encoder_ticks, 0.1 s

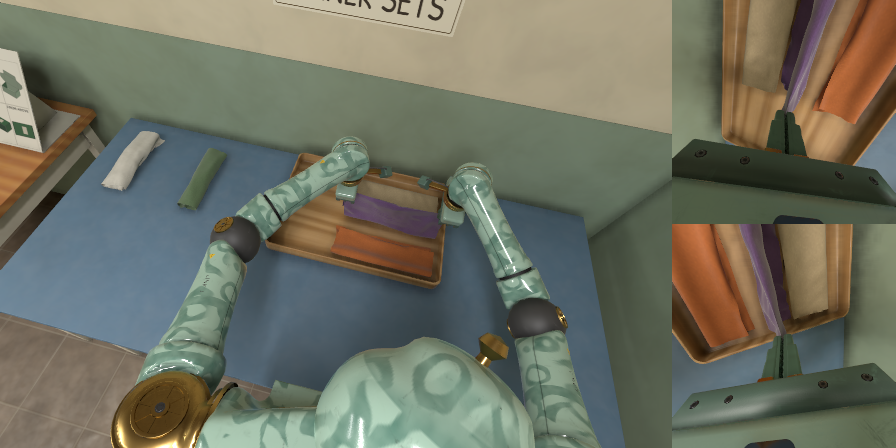R joints 74 12 -48 64 77 -114 -18, 669 -138 139, 30 -1 -95, 95 0 30, 2. L joints 82 14 -65 62 85 -103 -16, 674 118 144, 32 -1 -95, -95 0 -32, 2. Torso joints 288. Base. Camera 109 67 874, 53 7 -85, 22 -97 5
2889,2184,1497,2778,2927,751,1849,2,2980,2209,1311,2756,3015,882,1862,2,288,0,0,2048

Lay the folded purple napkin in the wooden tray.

2885,2180,1497,2768,2945,734,1855,3,2975,2206,1308,2749,3032,866,1866,0,288,0,0,2048
